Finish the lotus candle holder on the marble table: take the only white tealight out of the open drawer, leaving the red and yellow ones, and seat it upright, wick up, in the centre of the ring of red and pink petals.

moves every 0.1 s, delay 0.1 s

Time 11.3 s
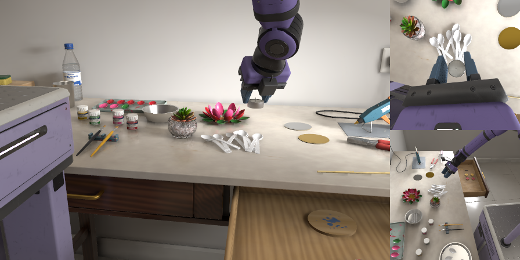C518 R533548462487575565598500519037e499434370

R488501561499497500500
R488503562499497499500
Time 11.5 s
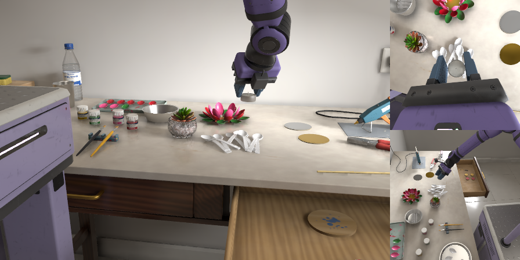C518 R530548475486575565598501520037e496436381

R488506561499498499500
R489510559499498499500
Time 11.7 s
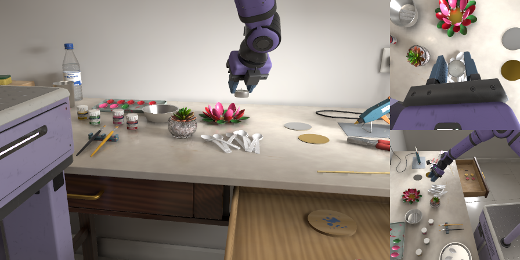C518 R528549489485576564597501523037e492441393

R488513558499498499500
R490515552
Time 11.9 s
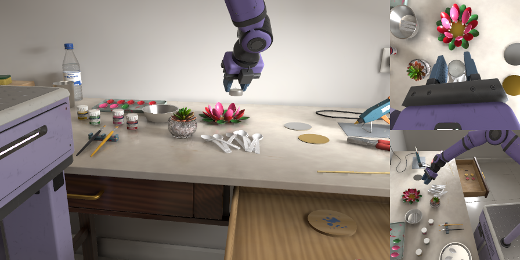C518 R525551502484576563597500524037e487447403

R492515543500499500500
R493514533
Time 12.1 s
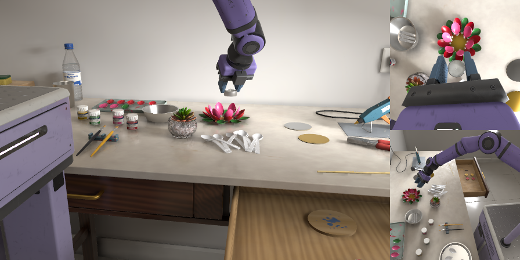C518 R523555514483577562597500525037e483455413

R494512526
R498508515
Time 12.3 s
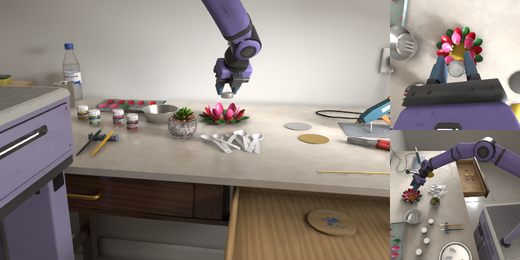C518 R521558522482577561596501527037e480464419

R498505509
R499501503
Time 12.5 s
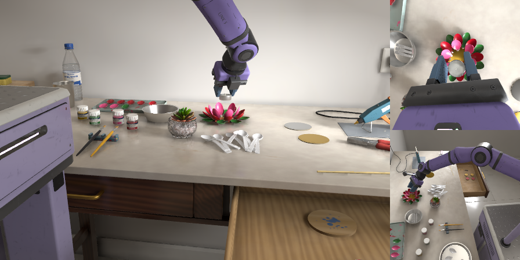C518 R521561526482577562596501526037e478468421

hold
R499499499
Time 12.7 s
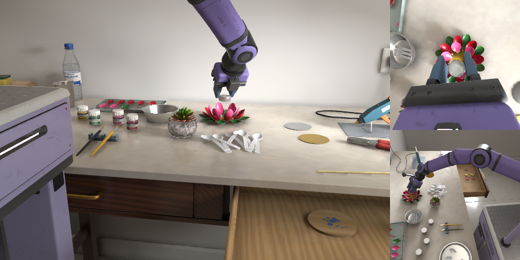C518 R521561527483577562597501526037e477470422

hold
hold
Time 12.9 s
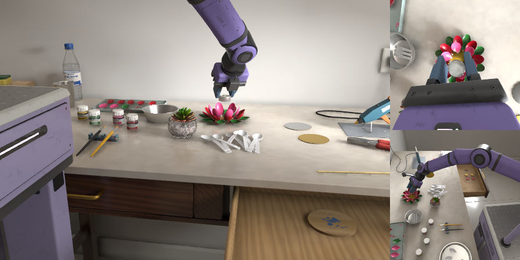C518 R521561527483577562597501526037e477470422

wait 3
R500498499
hold
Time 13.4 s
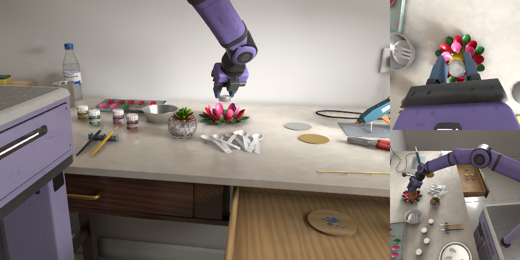C518 R521561527483577562597501526037e478470422

R499498499
hold
R499500500
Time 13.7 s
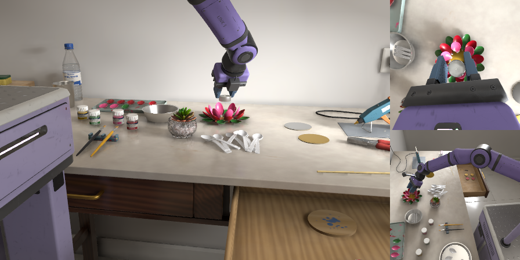C518 R521561527483577562597501526037e478470422

R499504502
R499508505
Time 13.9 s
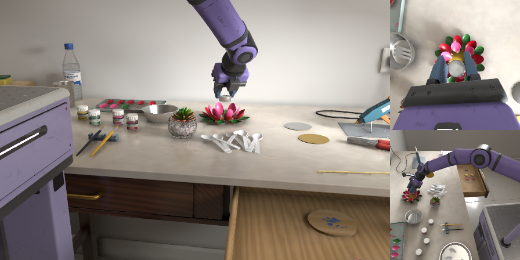C518 R521562527483577562597501526037e477471422

R499512506500500499500
R499515505
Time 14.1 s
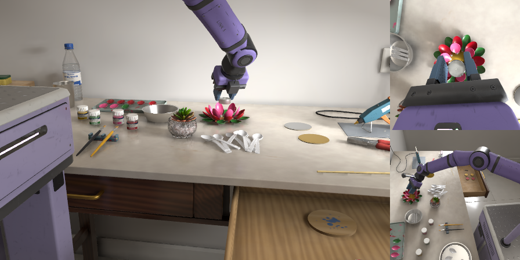C518 R521564528483577562597501526037e477473423

R499517503
R499515502
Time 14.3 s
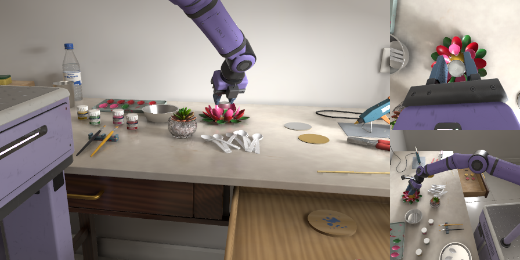C518 R521568530483577562596500526037e476478424

R499513501
R499510500
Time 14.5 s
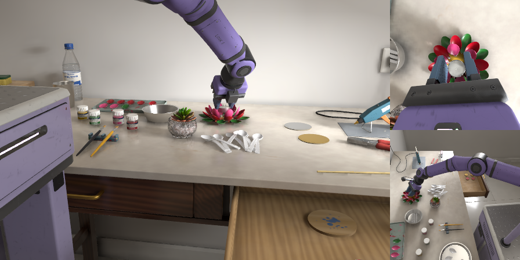C518 R521572530483577562597500526037e476482424

R499508500
R499505500
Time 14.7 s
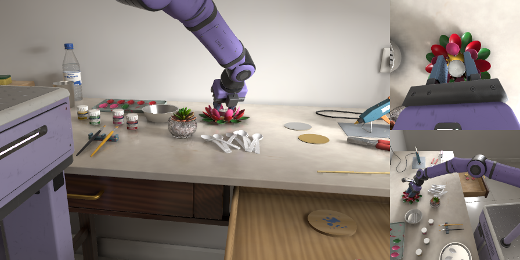C518 R521574530483577562597500526037e476485425

R499503499
R499500499
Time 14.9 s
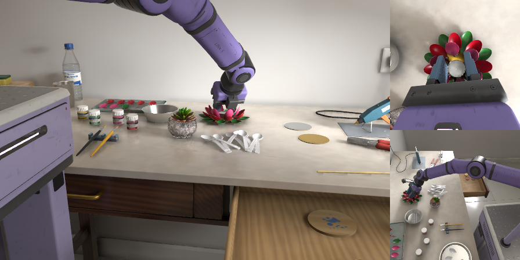C518 R521576530483577562597500526037e475487425

hold
hold
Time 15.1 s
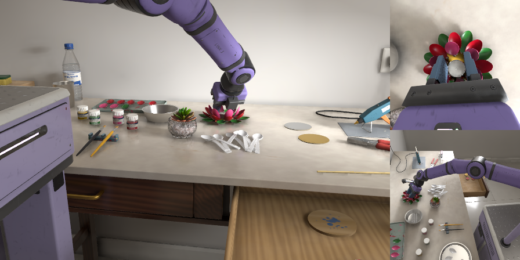C518 R521576530483577562597500526037e476487425

hold
R499498500500500500504
hold
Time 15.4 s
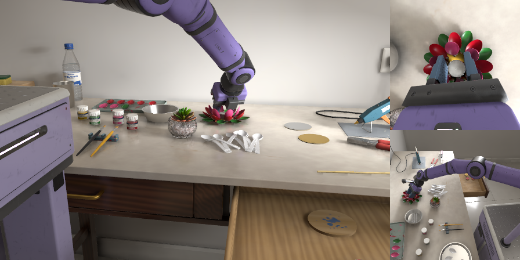C518 R521576530483577562597500526037e476487425

hold
hold
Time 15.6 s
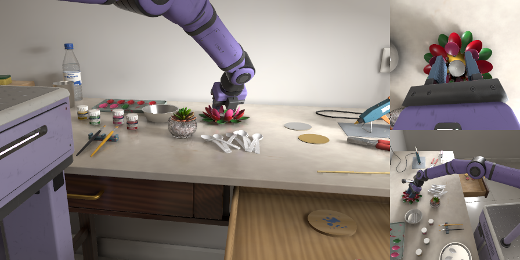C518 R521576530483577562597500526041e475487425

R499496499
R499491499
R499484498
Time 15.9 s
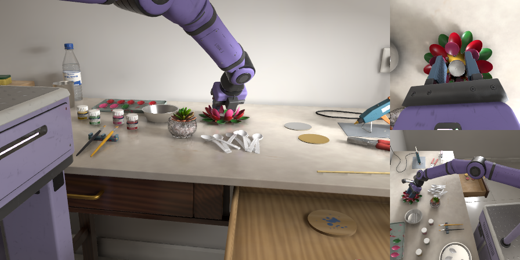C518 R521576530483577562597500526041e475487425

R500476498
R501468495
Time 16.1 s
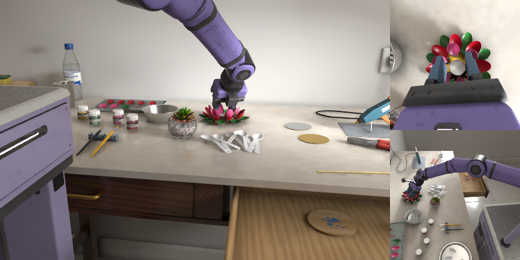C518 R520573530483577562597500526041e476483425

R501460492
R502454487500500500540
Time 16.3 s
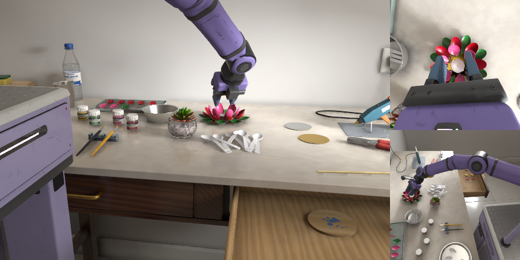C518 R521564529483577562597500526041e477472423

R503455483500500500540
R504459481500500500540
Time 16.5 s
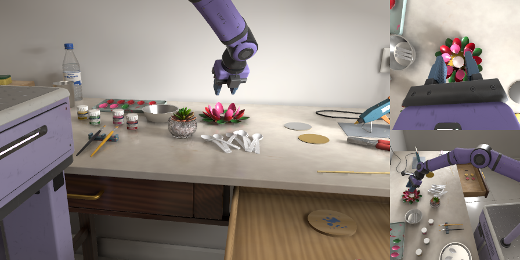C518 R522555526483577562597500526055e478462420

R504467481500500500528
R502477484
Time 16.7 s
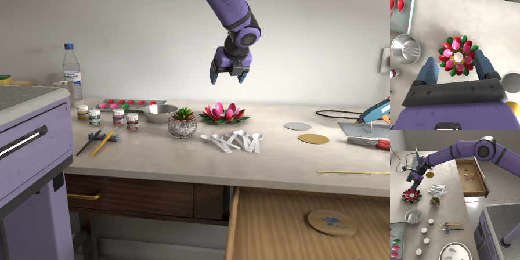C518 R523548523484577562597500526084e478457418

R501485489
R500492494
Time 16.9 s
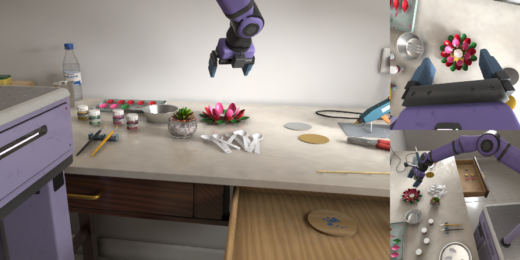C518 R523542519484577562597500526094e479450414

R499496498
hold
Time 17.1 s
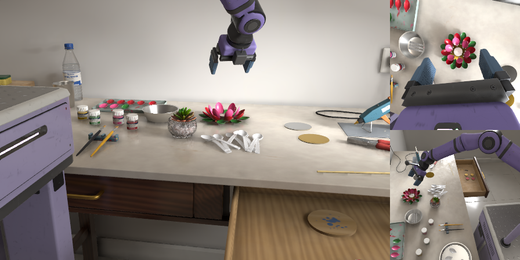C518 R524541518483577562597500526094e479449414

hold
hold
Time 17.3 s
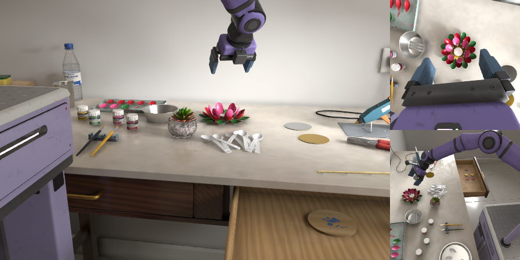C518 R524541518483577562597500526094e479449414

hold
hold
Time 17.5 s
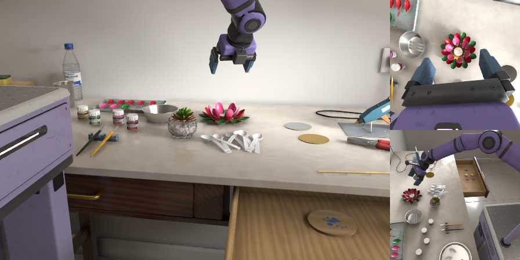C518 R524541518483577562597500526094e479449414

hold
hold
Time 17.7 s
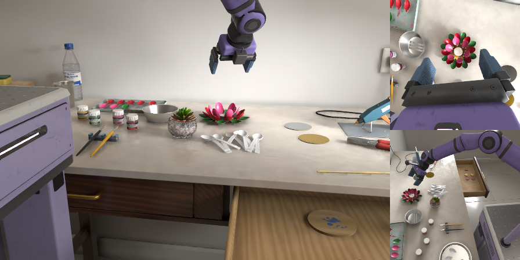C518 R524541518483577562597500526094e479449414

hold
hold
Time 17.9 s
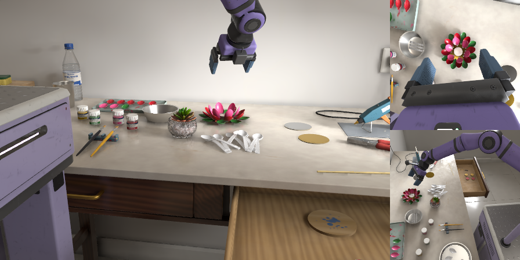C518 R524541518483577562597500526094e479449414

done
